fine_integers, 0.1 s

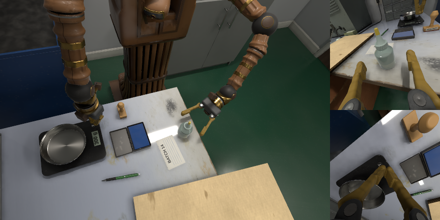R 431 -348 73, 0 0 -100, 74 67 0, 0. L 546 23 47, 33 -91 -24, -94 -34 0, 100. Camera 758 -288 733, -39 28 -88, 35 93 14
43071,-34823,7277,12717,28682,31,0,54586,2307,4740,16623,-11697,13033,10000

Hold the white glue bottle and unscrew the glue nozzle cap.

44820,-30328,11891,14322,27930,20,19,55787,-988,3860,16668,-11684,13057,10000
